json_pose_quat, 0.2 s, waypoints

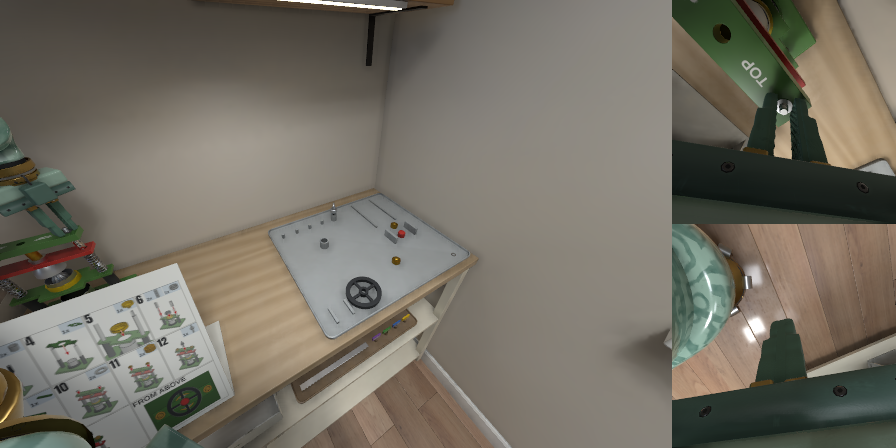R 151 -289 466, 19 -5 -98, 66 -73 17, 0. L 302 742 1093, 0 0 -100, 100 2 0, 14. Base. Head 20 38. Camera 138 30 1414, 74 27 -61, 34 -94 0
{"right": {"position": [0.151, -0.289, 0.466], "rotation": [0.058, 0.927, 0.361, 0.083], "gripper": 0.000}, "left": {"position": [0.302, 0.742, 1.093], "rotation": [0.000, -0.698, -0.716, 0.000], "gripper": 0.014}, "base": [0.000, 0.000, 0.000], "head": [0.348, 0.662]}

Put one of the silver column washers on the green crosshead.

{"right": {"position": [0.151, -0.290, 0.466], "rotation": [0.059, 0.928, 0.359, 0.083]}, "left": {"rotation": [0.001, -0.703, -0.712, 0.002], "gripper": 0.028}}
